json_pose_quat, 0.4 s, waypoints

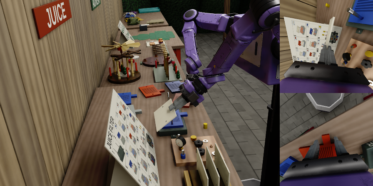R 315 -219 882, 1 0 -100, 42 91 0, 49. L 521 142 1032, 78 -9 -62, -61 9 -79, 3. Base. Camera 761 1123 1548, -10 -91 -40, -99 15 -8
{"right": {"position": [0.315, -0.219, 0.882], "rotation": [0.002, 0.215, 0.977, 0.001], "gripper": 0.049}, "left": {"position": [0.521, 0.142, 1.032], "rotation": [0.292, -0.592, 0.677, -0.325], "gripper": 0.003}, "base": [0.000, 0.000, 0.000]}

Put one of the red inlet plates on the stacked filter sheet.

{"left": {"position": [0.462, 0.004, 1.024], "rotation": [0.441, -0.486, 0.560, -0.505], "gripper": 0.000}}
